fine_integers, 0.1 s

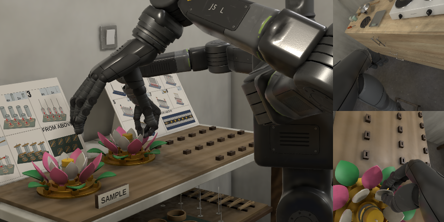R 537 -406 90, 19 12 -97, -73 -65 -22, 0, tips 15 39 124, 24 53 125, 6 52 125, -10 43 56, -22 42 51. L 243 424 316, 0 0 -100, -87 -50 0, 96, tips 15 12 123, 21 -106 124, 4 -106 125, -13 -107 122, -28 -104 102. Base. Camera -133 1226 504, 33 -92 -19, -94 -33 -3
53716,-40621,9020,-26889,12087,-1918,0,1465,3919,12361,2382,5265,12547,582,5220,12470,-986,4282,5602,-2170,4160,5117,24334,42369,31633,-27175,15739,-1,9600,1508,1198,12309,2108,-10566,12423,400,-10620,12530,-1252,-10688,12155,-2812,-10439,10221,0,0,0

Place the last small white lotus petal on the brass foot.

53734,-40603,8862,-26881,12085,-1925,0,1489,4832,12055,2261,4784,12326,557,4780,12251,-997,4308,5585,-2094,4076,5192,24329,42368,31633,-27178,15741,-6,9600,1508,1198,12309,2108,-10566,12423,400,-10620,12529,-1252,-10689,12155,-2812,-10439,10221,0,4,1
